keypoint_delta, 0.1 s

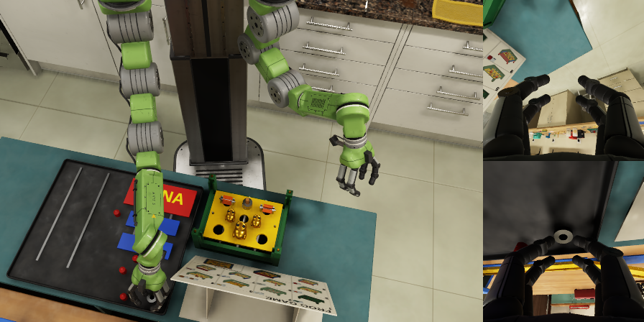R -279 1329 305, -14 91 -39, 94 0 -33, 27, tips 19 -20 147, 18 22 147, -18 22 147, -18 -23 146. L 335 1107 578, 23 90 -36, 78 5 63, 43, tips 18 30 146, 18 -29 146, -18 -30 146, -18 29 146. Base. Camera 1363, 0 86 51, 100 0 0

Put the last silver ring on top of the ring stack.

R500504500524500491474500509t500506500i500489500m500488500r500511500 L500500500497500498504500503t500499500i500500500m500500500r500500500 B500500500
